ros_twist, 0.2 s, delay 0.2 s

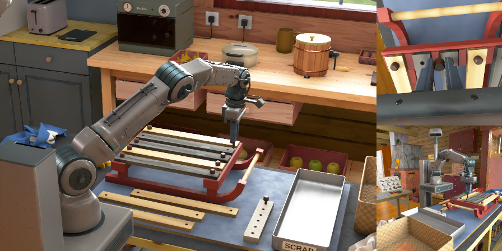R 670 -282 200, 0 0 -100, -100 -2 0, 16. Base. Camera -1158 -787 1117, 85 32 -42, 35 -94 1

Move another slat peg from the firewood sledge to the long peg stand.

twist: {linear: {x: -0.179, y: -0.138, z: -0.009}, angular: {x: 0.00, y: 0.00, z: 0.00}}
gripper: {position: 0.000}
cmd_vel: {linear: {x: 0.000, y: 0.000}, angular: {z: 0.00}}
